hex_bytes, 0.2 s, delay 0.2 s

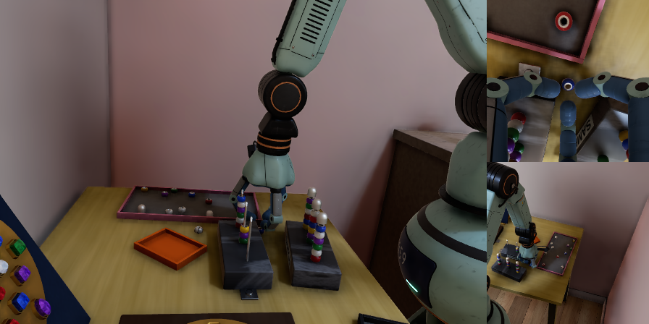R 60 308 622, -4 100 6, 98 5 -18, 19, tips 0 -18 133, 15 8 132, -15 9 133. Base. Camera 1150, 3 29 96, 100 -9 0

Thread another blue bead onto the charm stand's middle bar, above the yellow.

7FA805861800800800DE6800800800800800800800800800800800800
